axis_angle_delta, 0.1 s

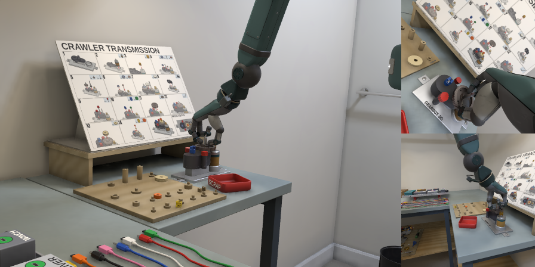R 616 -157 82, -1 -6 -100, 98 -21 0, 7, tips 18 30 107, 18 62 108, 6 43 70. Base. Camera 125 1036 336, 39 -91 -17, -92 -40 5

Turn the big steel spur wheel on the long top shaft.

position: -0.1 0.1 0.0; rotation: 0.57 -0.12 -0.81 8.6; gripper: 0.0; thumb: 0.1 0.6 -0.3; index: 0.1 -0.7 -0.3; middle: 0.0 0.0 -0.3
base: 0.0 0.0 0.0
